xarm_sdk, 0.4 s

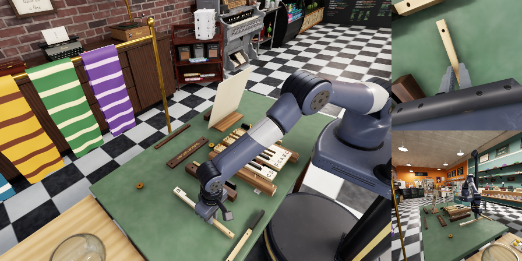R 331 565 23, 0 0 -100, 1 100 0, 12. Base. Camera 85 858 712, 56 -56 -61, -74 -67 -6
arm.set_servo_cartesian([331.1, 565.5, 22.9, -179.9, -0.3, 179.5])
arm.set_gripper_position(92)
base.move(0.0, 0.0, 0.0)

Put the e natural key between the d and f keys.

arm.set_servo_cartesian([331.2, 565.4, 36.7, -180.0, -0.2, 179.5])
arm.set_gripper_position(0)
base.move(0.0, 0.1, 0.0)
